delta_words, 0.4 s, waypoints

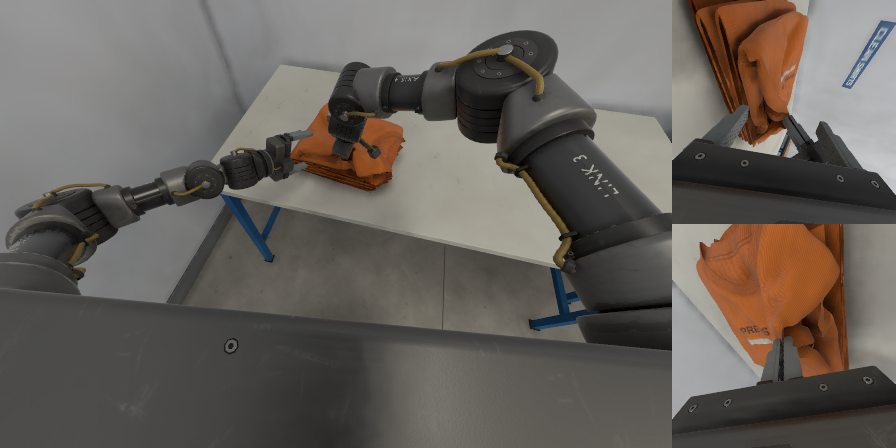R 38 503 576, 5 80 60, -41 56 -72, 3. L -91 492 534, 68 31 67, 22 -95 22, 95. Base. Head 5 60. Camera 642, 0 87 50, 100 0 0

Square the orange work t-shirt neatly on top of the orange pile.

R left 3 down 8 near 7 close 3 L right 0 E500500
